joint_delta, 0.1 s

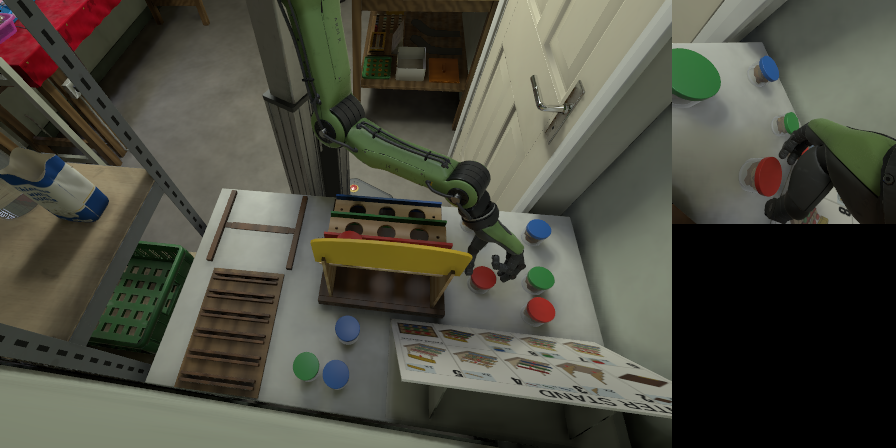R joints 9 7 84 -52 -39, 552 -250 76, 16 -48 -86, 87 48 -10, 56, tips 15 11 124, 24 82 125, 7 82 125, -10 40 66. Torso joints 861. Base. Camera 473 -637 741, -33 40 -85, 82 57 -6

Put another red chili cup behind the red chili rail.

R501499494505499501t499499500i500501500m500500500r500500500 B500500500
